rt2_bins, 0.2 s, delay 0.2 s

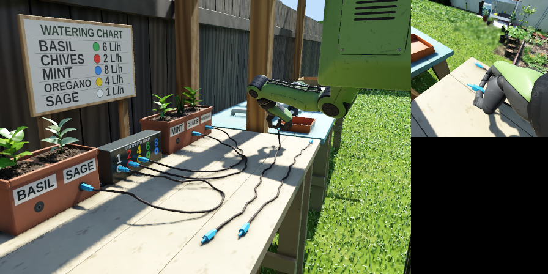R 418 -550 55, 26 -32 -91, -90 -42 -11, 0, tips 19 36 105, 18 59 107, 7 45 63, -10 42 56. Base. Camera -26 654 370, 53 -81 -26, -84 -55 0

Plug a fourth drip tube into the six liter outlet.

0 141 157 134 135 121 155 255 128 128 128 128 128 128 128 128 128 128 128 128 128 128 128
